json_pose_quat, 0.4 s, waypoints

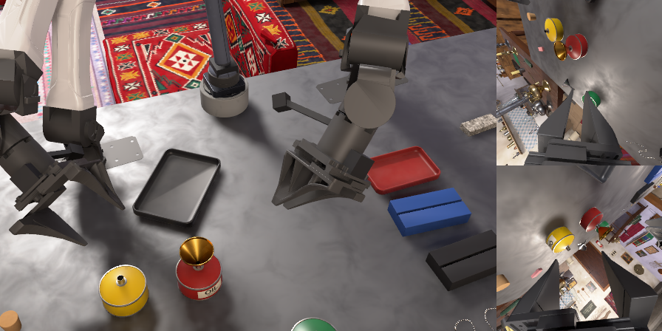R 295 -311 898, 73 43 -53, -11 84 53, 75. L 397 -64 944, 26 -63 -74, 6 77 -63, 20. Camera 827 -305 1519, -64 28 -72, 40 92 0
{"right": {"position": [0.295, -0.311, 0.898], "rotation": [0.398, 0.059, 0.873, 0.274], "gripper": 0.075}, "left": {"position": [0.397, -0.064, 0.944], "rotation": [0.134, -0.015, 0.932, -0.338], "gripper": 0.020}}

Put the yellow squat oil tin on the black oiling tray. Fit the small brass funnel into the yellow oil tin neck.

{"right": {"position": [0.311, -0.321, 0.868], "rotation": [0.450, -0.135, 0.865, 0.175]}, "left": {"position": [0.377, -0.123, 0.928], "rotation": [0.090, 0.008, 0.938, -0.334]}}
